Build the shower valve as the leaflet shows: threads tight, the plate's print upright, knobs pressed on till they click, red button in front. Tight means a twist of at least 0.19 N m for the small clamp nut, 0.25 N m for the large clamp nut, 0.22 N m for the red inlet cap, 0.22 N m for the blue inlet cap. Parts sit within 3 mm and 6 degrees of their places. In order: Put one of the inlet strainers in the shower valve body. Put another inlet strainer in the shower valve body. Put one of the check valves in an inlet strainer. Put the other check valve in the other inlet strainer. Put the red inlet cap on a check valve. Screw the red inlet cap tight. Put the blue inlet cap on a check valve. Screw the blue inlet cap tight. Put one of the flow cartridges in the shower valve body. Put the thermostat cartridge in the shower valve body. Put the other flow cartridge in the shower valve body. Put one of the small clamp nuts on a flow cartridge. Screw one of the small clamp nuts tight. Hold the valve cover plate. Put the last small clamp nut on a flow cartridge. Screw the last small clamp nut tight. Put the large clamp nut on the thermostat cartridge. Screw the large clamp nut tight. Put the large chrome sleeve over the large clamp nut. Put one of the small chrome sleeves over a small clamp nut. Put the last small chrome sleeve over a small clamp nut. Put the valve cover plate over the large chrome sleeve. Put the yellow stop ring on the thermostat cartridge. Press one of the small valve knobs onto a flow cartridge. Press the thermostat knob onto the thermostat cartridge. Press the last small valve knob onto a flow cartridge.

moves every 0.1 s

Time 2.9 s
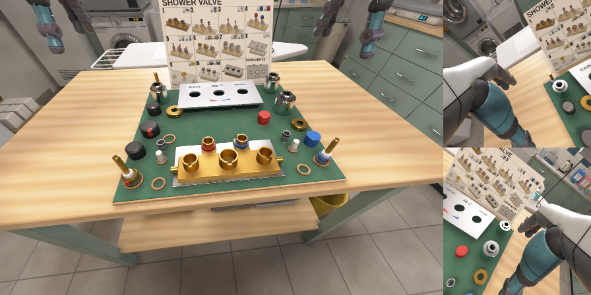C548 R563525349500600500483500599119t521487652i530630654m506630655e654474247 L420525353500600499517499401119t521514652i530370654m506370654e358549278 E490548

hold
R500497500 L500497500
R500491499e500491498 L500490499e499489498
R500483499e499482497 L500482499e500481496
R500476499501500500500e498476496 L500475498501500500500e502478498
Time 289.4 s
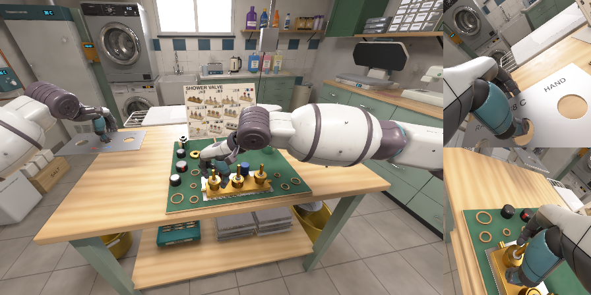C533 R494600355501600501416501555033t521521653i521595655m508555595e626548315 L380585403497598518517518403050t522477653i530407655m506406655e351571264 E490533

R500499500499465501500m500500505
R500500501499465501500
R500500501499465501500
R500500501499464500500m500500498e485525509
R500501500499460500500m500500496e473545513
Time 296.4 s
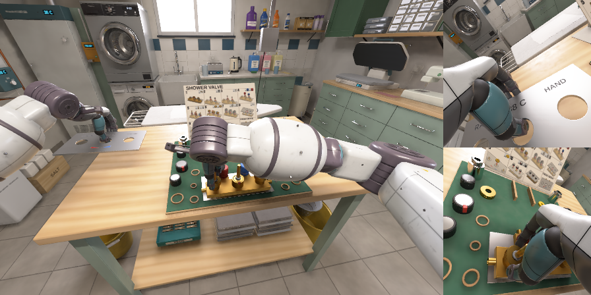C533 R494600355498600500532501595024t521527653i523588655m509556578e602566327 L380585403497598518517518403050t522477653i530407655m506406655e352571264 E490533

R499500499500525498500t501500500i500501500e474458517
R500500499500511498500t501499500i500501500e488459510
R500500499500495498500t501499500i500501500e505476501
R501500500500474499500t500499500i500501500
R501499500500457500500t500496500i500503500e545489481
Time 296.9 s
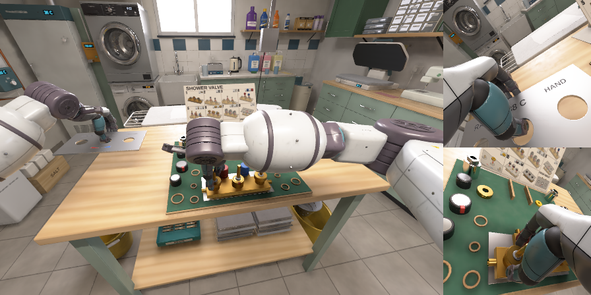C533 R494601356500600500522500598027t521525653i522590655m509556578e601552330 L380585403497598518517518403050t522477653i530407655m506406655e352571264 E490533

R501500499500450500500t500495500i499505499m500500503
R500499499500449500500m500498510e549495474
R500499499500451501500t500499500
R500499500500455502500i499500500m500500514
R500500500500459502500i500499500m500501513e526498482
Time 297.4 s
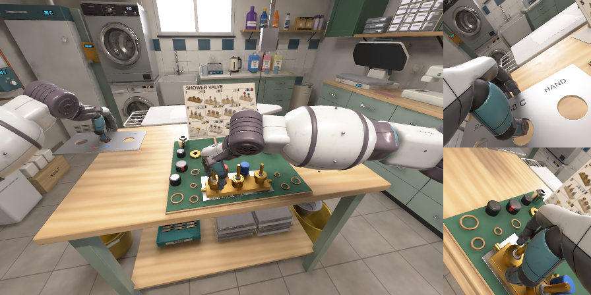C533 R494600355502600500437501578032t521522653i521595655m509554591e623549317 L380584403497598518517518403050t522477653i530407655m506406655e351571264 E490533

R500500500500462502500
R500500500499464501500m500502507
R500500500499465501500m500501505
R500500501499465501500
R500500501499465500500m499501503
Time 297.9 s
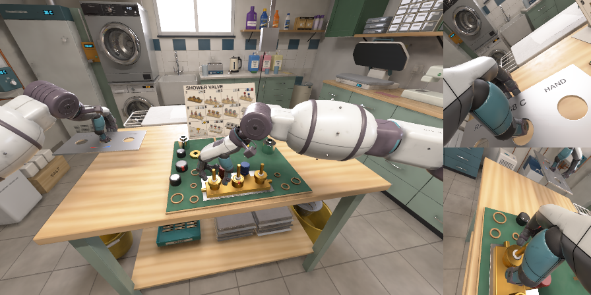C533 R494600355500600500402500520032t521522653i522594654m509555601e627549315 L380584403497598518517518403050t522477653i530407655m506406655e351571264 E490533

R500501500500463500500m499500500e483521510
R500501500500461500500m500499498e475541512
R500502500499463499500m500498496e472538513
R500504500499471499500m500498495
R500503500499476499500t500503500i500498500m500500493
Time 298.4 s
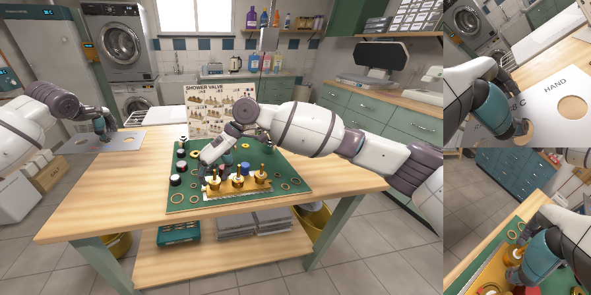C533 R494601355499600501409499458031t521522653i522594654m508554597e616563320 L380585403497598518517518403050t522477653i530407655m506406655e352571264 E490533

R500502498499474498500t500506500i500494500
R500501499500475498500t500510500i501491500
R500500500500487499500t500502500i500497500
R501499500500499499500t500506499i501494499m500500499
R501499499500506499500t500514497i502486497m500500496
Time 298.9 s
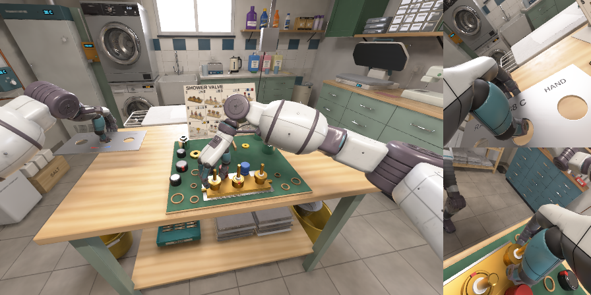C533 R494601355500600500422500437024t522527653i522590655m508554592e608565324 L380585403497598518517518403050t522477653i530407655m506406655e352571264 E490533

R501500499500511500500t501521495i503478495
R501500500500516500500m500500496e515496493
R501499500500520500500t503522495i503478495m500500496
R501499499500522500500m500500496
R501499499500523501500m500500496
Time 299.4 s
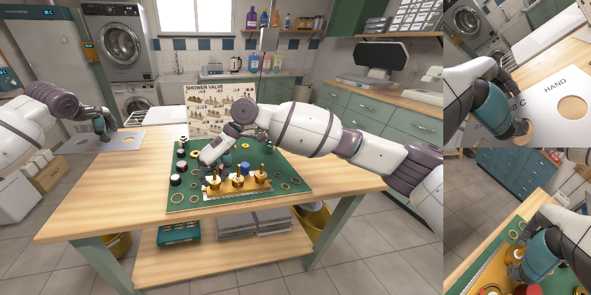C533 R494601355501600499406501466022t520529653i523588654m508555586e615563321 L380584403497598518517518403050t522477653i530407655m506406655e352571264 E490533

R501499500500523501500m500500496
R501499499501522501500e517493490
R501498499501522501500t504522495m500500496
R501498499501523501500
R501499499501523501500m501500496
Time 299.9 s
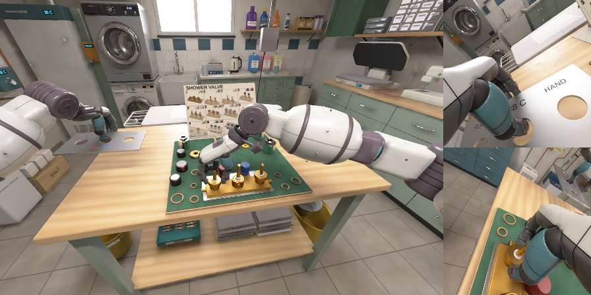C533 R494601355500600500400500508022t519529653i523588655m508555581e623561316 L380585403497598518517518403050t522477653i530407655m506406655e352571264 E490533

R501498499500523501500
R501498499500523501500t507522495m500501498e507493495
R500498500501521500500
R500498499502516500500t510522495
R500499499500498500500
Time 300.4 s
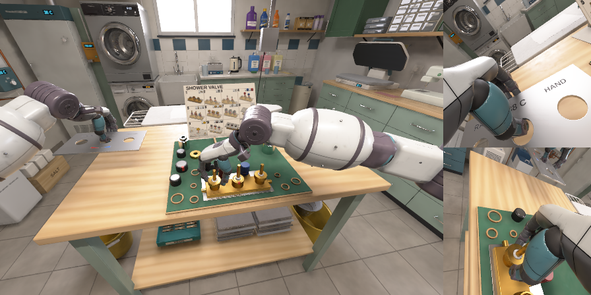C533 R494602356500600499408501538022t516529653i523588655m508556579e626559314 L380585403497598518517518403050t522477653i530407655m506406655e352571264 E490533

hold
R500500499500498500500
hold
hold
R500500499500500500500t509523495i502479495
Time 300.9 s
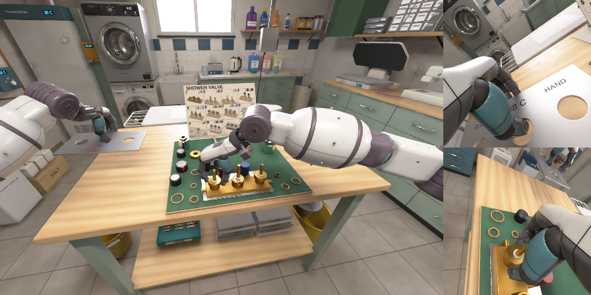C533 R494602356500600499405501532023t519529653i523588655m508556579e626559314 L380585403497598518517518403050t522477653i530407655m506406655e352571264 E490533

hold
R500499499
hold
Rt509522495i502480495
Rt504510498i501490498
Rt499500500i500500501
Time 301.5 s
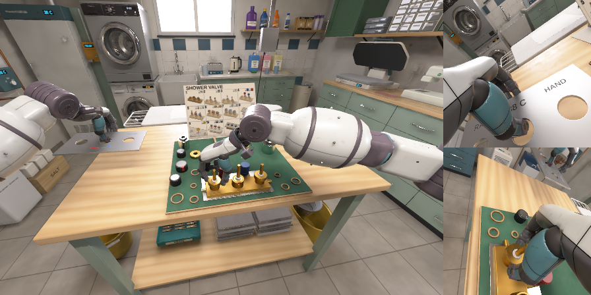C533 R494602356500600499405501532023t520528653i522588655m508556579e626559314 L380585403497598518517518403050t522477653i530407655m506406655e351571264 E490533

Rt499499500i500501500
Rt500499500
Ri500500499
Rt501499500i500501500
Rt501494500i499505500m500500501
Rt502493500i499506500m500499506
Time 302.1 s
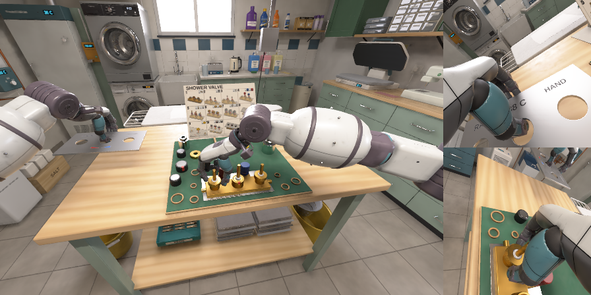C533 R494602356500600499405501532030t519524653i522593655m508556579e626559314 L380585403497598518517518403050t522477653i530407655m506406655e352571264 E490533

Rt502495500i499504500
Rt502499500i500500499m500499511
R500499499t501501500i500499500m500500509
R500497499500501500500i500499500m500502508
R500496499m500500506
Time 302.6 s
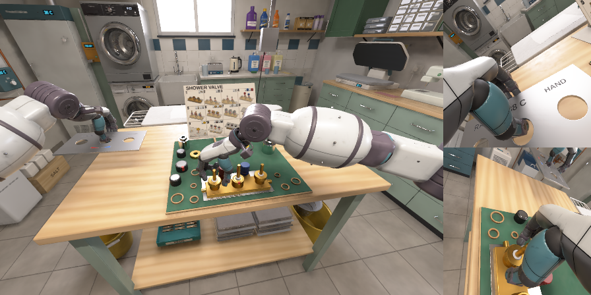C533 R494601356500600499406501533033t521521653i521595655m508556593e626559314 L380585403497598518517518403050t522477653i530407655m506406655e352571264 E490533

Rm500500503
Rm500499500
hold
Rm500500498
R500493500500499500500
R500483501500498500500
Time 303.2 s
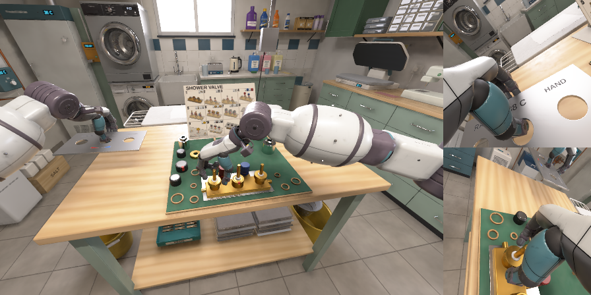C533 R493598356500600499405501532033t521521653i521594655m509555593e626558314 L380585403497598518517518403050t522477653i530407655m506406655e351571264 E490533

R495478512500495500500t500496500i500504500
R487480529500491500500t500493500i500507500
R482487543500487500500t500490500i500510500e468495522
R479495549500486500500t500493500i500507500
R479500551501486500500
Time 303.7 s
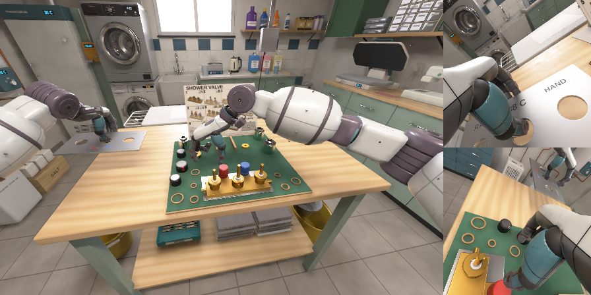C533 R485591375500600498401501512047t521512653i521604655m508555593e612556323 L380585403497598518517518403050t522477653i530407655m506406655e352571264 E490533

R479504550501486500500
R479506550501486500500
R479509549501485500500e445501520
R479512548502486500500e444499517
R480515546502487500500e440498515
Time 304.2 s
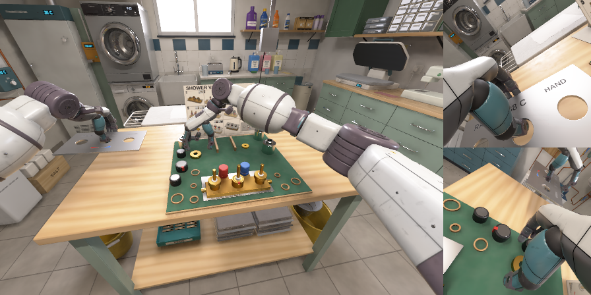C533 R474596402499600499401499484047t521512653i521605655m508555593e583559335 L380585403497598518517518403050t522477653i530407655m506406655e352571264 E490533

R485516536501489499500
R490515523502492499500
R496511512502496499500
hold
R501500500501500500500 L501497499
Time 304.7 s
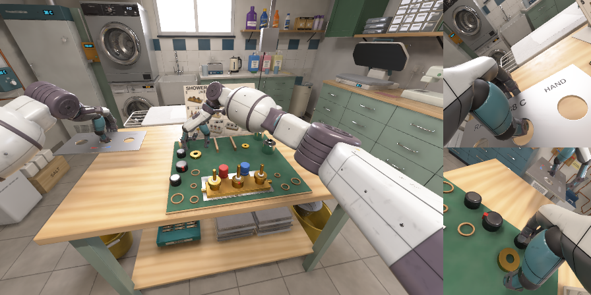C533 R470601411500600499404500474047t521512653i521605655m508555593e565559338 L380585403497598518517518403050t522477653i530407655m506406655e352571264 E490533

hold
R500500500
R500501501501498500500
R499502500500494500500
R498505499500490500500
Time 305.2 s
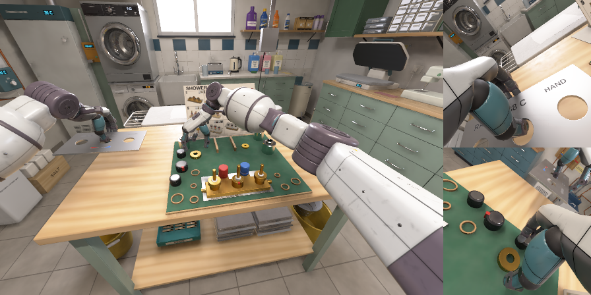C533 R470602411499600500405499468047t521512653i521605655m508555593e564559338 L380585403497598518517518403050t522477653i530407655m506406655e351571264 E490533

R498507499500487499500
R498509499500486499500
R497508500500485499500
R498507499500487499500
R498505499501490499500
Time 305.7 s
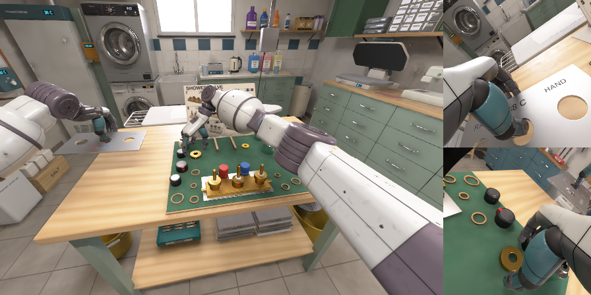C533 R469606411500600500417500445047t521512653i521605655m508555593e551559338 L380585403497598518517518403050t522477653i530407655m506406655e352571264 E490533

R499506500501494499500
R500508500
R501510500
R500509499
R500506499
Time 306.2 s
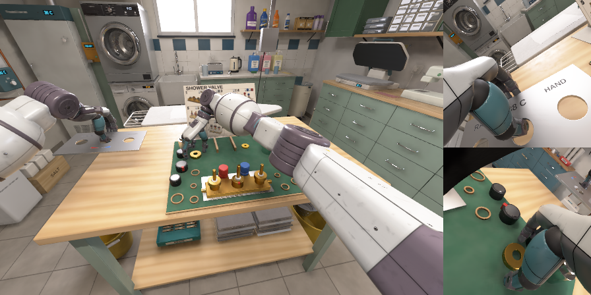C533 R468610411500600501419501442047t521512653i521604655m508555593e548560338 L380585403497598518517518403050t522477653i530407655m506406655e351571264 E490533

R500502500
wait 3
R500501500
R500500500t500504500i500498500
Rt500507500i500495500
Rt500510500i500491500
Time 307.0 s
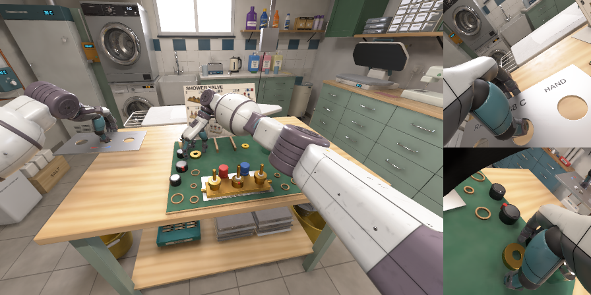C533 R468610411500600501419500442044t521515653i521604655m508555593e548560338 L380585403497598518517518403050t522477653i530407655m506406655e351571264 E490533

Rt500511500i500488500
Rt500510500i501488500
R501500500500500500500t500501500i500497500
Rt501506499i501493499m500500497
Rt501514497i502485497m500499496
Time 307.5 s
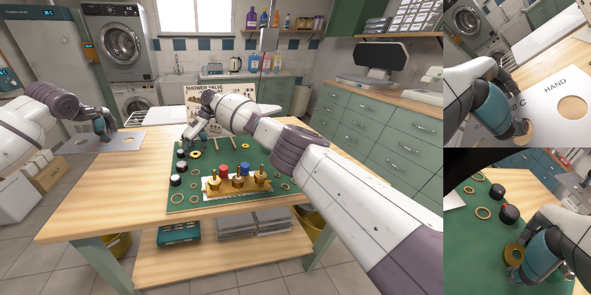C533 R469610411500600500419500442030t521524653i521595655m509555592e548560338 L380585403497598518517518403050t522477653i530407655m506406655e352571264 E490533

Rt502520496i503479496
Rm500500496
Rt502522495i503476495m500500496
R500500500m500500496
Rt502523495m500500496
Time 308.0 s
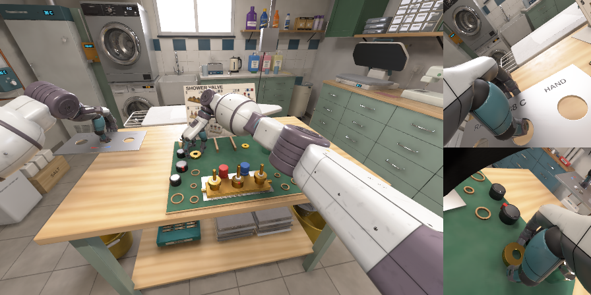C533 R469610411500600500419500442027t521526653i522593654m509554586e548560338 L380585403497598518517518403050t522477653i530407655m506406655e352571264 E490533

R500498499m500500496
R502490498500501500500e509494501
R505480495500502500500m500500496
R515472485500504500500
R524471473500506500500
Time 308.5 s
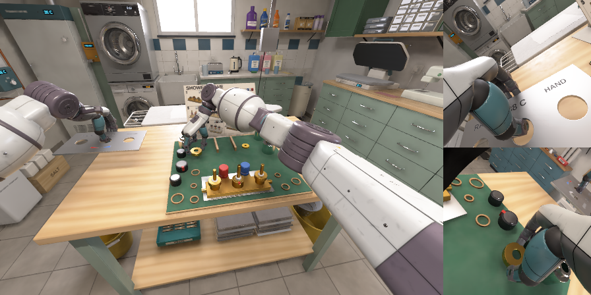C533 R471603408501600501417501445027t521526653i522593654m509554580e557558338 L380585403497598518517518403050t522477653i530407655m506406655e352571264 E490533

R532472466500508501500m500502499e571502493
R534473464499508501500e568500489
R534475463498508501500e562499486
R533477462498508501500e559498483
R534478462499508501500
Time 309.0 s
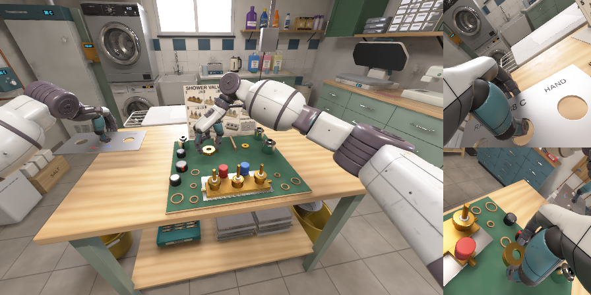C533 R489590388501600502409501458028t521526653i522593654m509556579e593557332 L380585403497598518517518403050t522477653i530407655m506406655e351571264 E490533

R534478462499508501500
R535479461498508501500
R535482461498508501500e550493474
R534485462498508501500
R532488464498507500500
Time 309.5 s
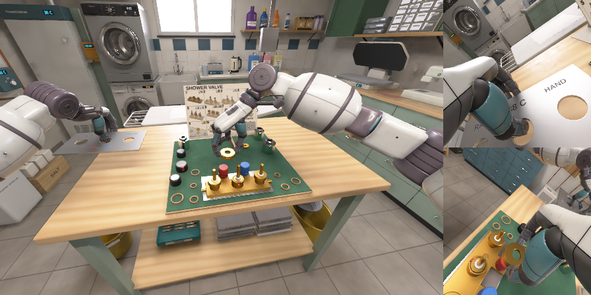C533 R507580368500600501404501472028t521526653i522592654m509556579e620555319 L380585403497598518517518403050t522477653i530407655m506406655e351571264 E490533

R525495473499505500500
R516501483499503500500
R508503492498502500500
hold
hold
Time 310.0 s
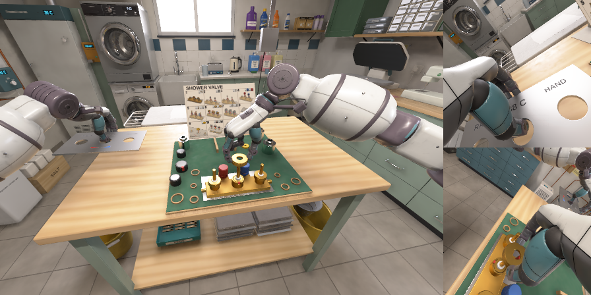C533 R515579359500600500402500478028t521526653i522592654m509556579e630555311 L380585403497598518517518403050t522477653i530407655m506406655e351571264 E490533

hold
hold
hold
R501499499
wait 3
R499505499
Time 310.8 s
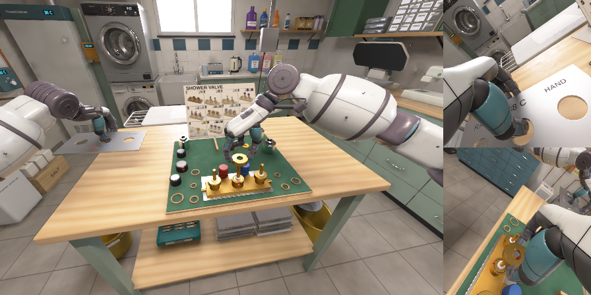C533 R515579359500600500402500478028t521526653i522592654m509556579e630555311 L380585403497598518517518403050t522477653i530407655m506406655e352571264 E490533

R499510499
R500511500
R500510500
R500513500e503503497
R500517500e503504497
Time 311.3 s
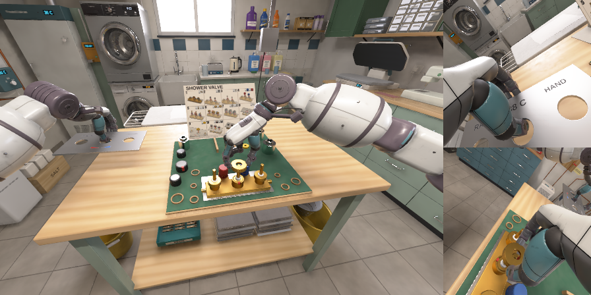C533 R515586359500600500402500478028t521526653i522592654m509556579e631557311 L380585403497598518517518403050t522477653i530407655m506406655e352571264 E490533

R500521500e504507496
R500523499
R500520500
R500517500
R500514499
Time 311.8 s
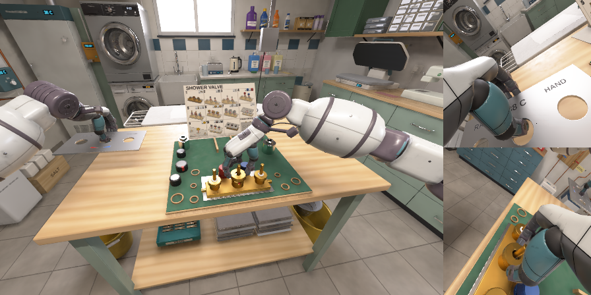C533 R514597359500600499402500478028t521526653i522592654m509556579e631561309 L380585403497598518517518403050t522477653i530407655m506406655e352571264 E490533

R500510499501500500500
R500505500
hold
Rt502522495i503478496
hold
R500500499500503500500
